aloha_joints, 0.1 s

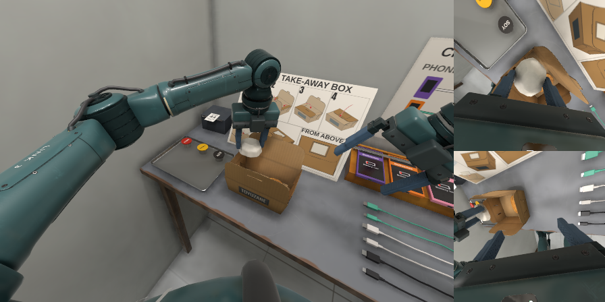R joints 79 72 -59 121 -75 82 -106, 401 -226 203, 19 43 -88, -35 -81 -47, 110. L joints 88 8 -77 73 79 -101 76, 527 3 147, 10 3 -99, 22 -98 -1, 57. Torso joints 325. Base. Head 8 40. Camera 113 12 462, 76 11 -64, 14 -99 0
[1.544, 0.139, -1.347, 1.269, 1.376, -1.758, 1.318, 0.52, 1.371, 1.255, -1.033, 2.118, -1.308, 1.425, -1.856, 1.00, 0.325, 0.000, 0.000, 0.000, 0.141, 0.700]

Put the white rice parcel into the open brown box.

[1.557, 0.087, -1.366, 1.254, 1.390, -1.750, 1.369, 0.50, 1.372, 1.254, -1.032, 2.118, -1.307, 1.426, -1.855, 1.00, 0.324, 0.000, 0.000, 0.000, 0.144, 0.700]
